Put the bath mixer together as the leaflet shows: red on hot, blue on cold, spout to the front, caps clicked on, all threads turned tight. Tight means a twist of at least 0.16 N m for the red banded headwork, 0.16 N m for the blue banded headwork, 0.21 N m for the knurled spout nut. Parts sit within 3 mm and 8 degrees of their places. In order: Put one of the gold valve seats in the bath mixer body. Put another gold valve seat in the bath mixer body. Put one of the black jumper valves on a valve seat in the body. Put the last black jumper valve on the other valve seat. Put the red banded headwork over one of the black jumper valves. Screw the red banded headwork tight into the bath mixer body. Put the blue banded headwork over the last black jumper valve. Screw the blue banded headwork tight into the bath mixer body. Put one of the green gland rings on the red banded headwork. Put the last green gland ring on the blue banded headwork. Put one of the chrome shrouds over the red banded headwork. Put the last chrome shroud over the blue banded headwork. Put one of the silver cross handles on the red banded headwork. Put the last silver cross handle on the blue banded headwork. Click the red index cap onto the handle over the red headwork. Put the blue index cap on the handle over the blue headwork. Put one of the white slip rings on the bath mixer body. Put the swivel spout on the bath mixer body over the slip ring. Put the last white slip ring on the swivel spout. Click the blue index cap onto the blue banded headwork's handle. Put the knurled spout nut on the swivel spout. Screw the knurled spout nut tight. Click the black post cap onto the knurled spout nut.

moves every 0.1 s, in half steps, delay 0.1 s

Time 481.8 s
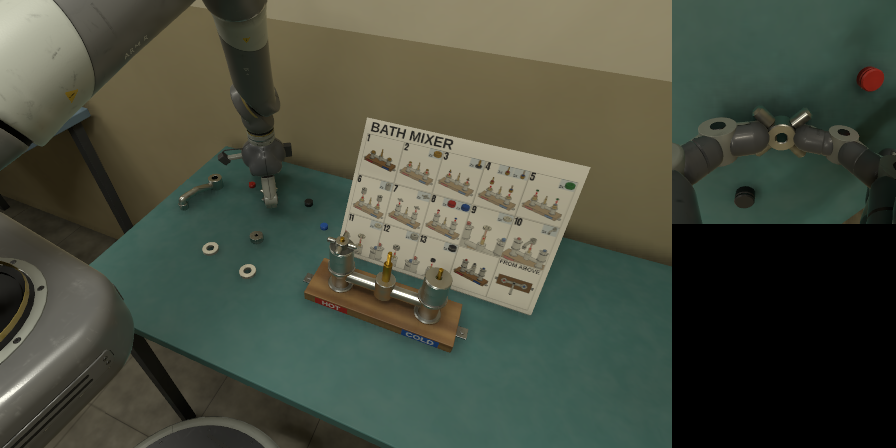C544 R459658439498600508477492597018t500476657i530600675m500517660r470601675e465510371

R500444442500514500500
R504446422499520502500
R508450411497522501500
R512456406498524499500
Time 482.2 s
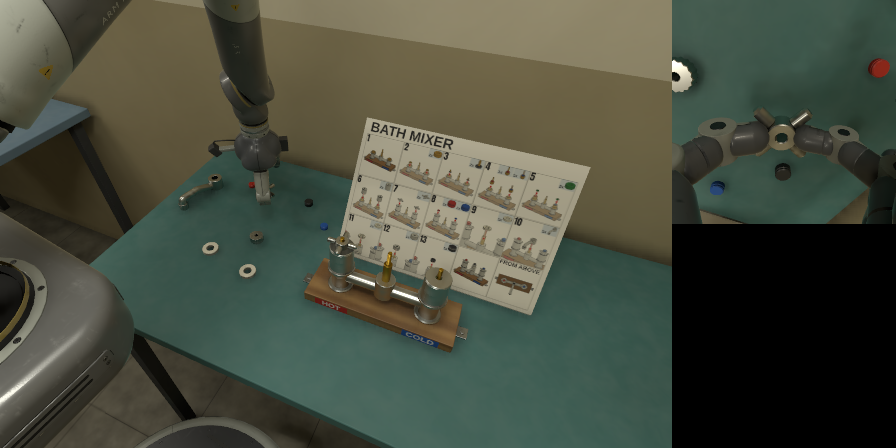C544 R460646425499600509489491599018t500476657i530599675m500517660r470603673e464494361

R519460406498526499500
R525462407497528501500
R530462409497530501500
R534464410499530502500
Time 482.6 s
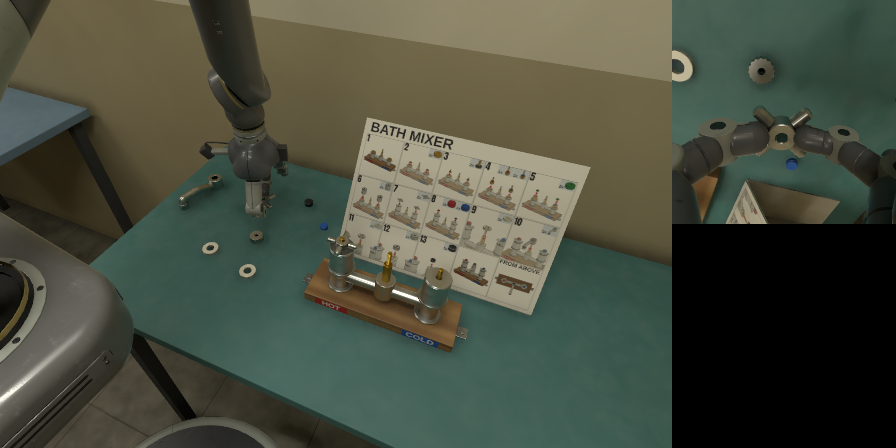C544 R464637404501600508510492599018t500476657i530599675m500517660r470603673e462479349

R540464413499528502500
R545464415497530501500
R552466420497530501500
R557466424498530499500
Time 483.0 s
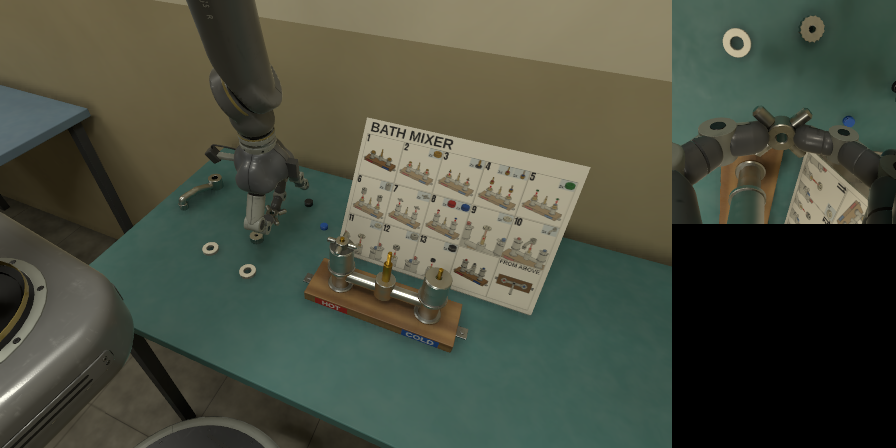C544 R472629386502600508530491595018t500476657i530599675m500517660r470603673e462472338

R562466428498532499500
R566466432498532499500
R572468434497530501500
R578468441499530502500
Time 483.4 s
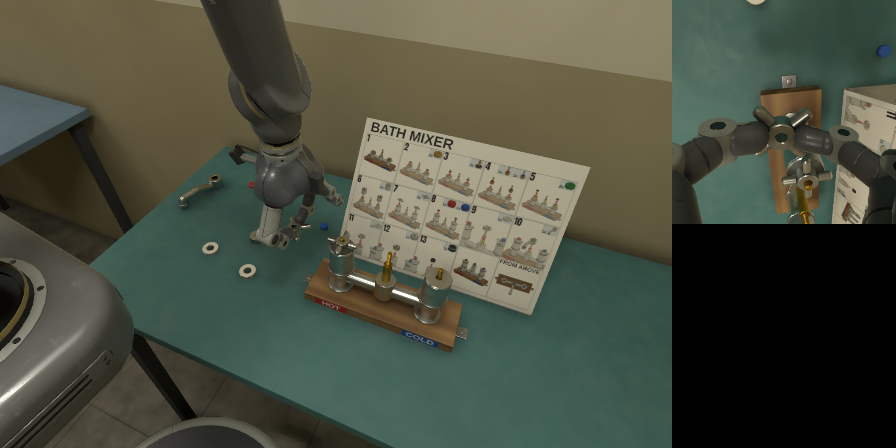C544 R488621368505600507554492583018t500476657i530599675m500517660r470603673e463464320

R582470447500530500500
R586474453498530499500
R590476459498530499500e520504467
R594478465500530500500
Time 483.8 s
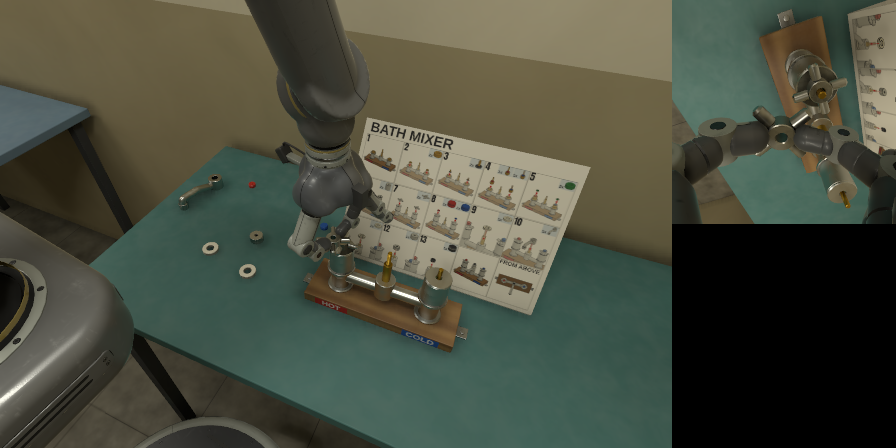C544 R506614356506600505572492568018t500476657i530599675m500517660r470603673e467463311

R598482471500528500500
R600488478498528499500
R600494487498526499500
R598500492501522498500
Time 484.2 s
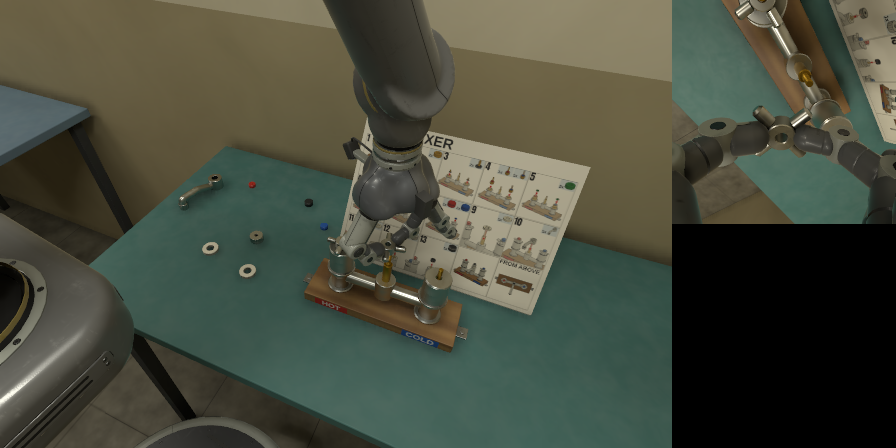C544 R528611350506600504586493551018t500476657i530599675m500517660r470603673e474468308

R588510497501518498500
R568518502501516498500
R543522505499510497500
R520520504
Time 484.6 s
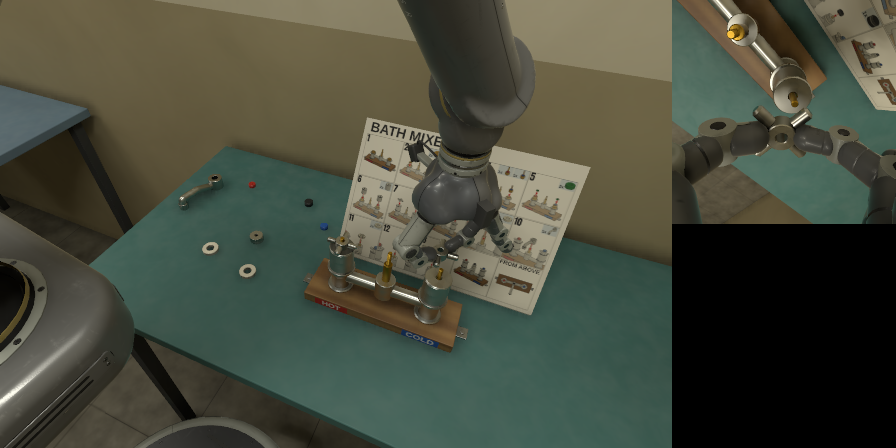C544 R546614350506600503592493538018t500476657i530599675m500517660r470603673e483475311

R506510502501500498500
hold
hold
hold
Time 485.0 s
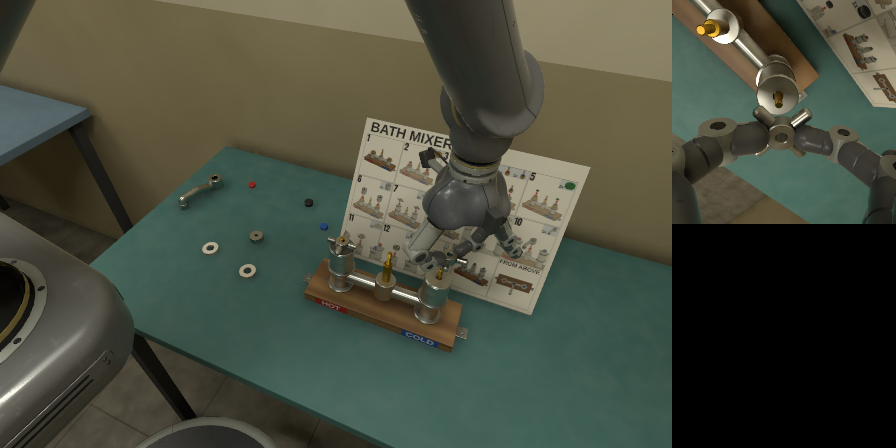C544 R548616350507600503592492538018t500476657i530599675m500517660r470603673e484476311

R499506502
R499512502500498500500
R498520506499494502500
R496526509499492504500
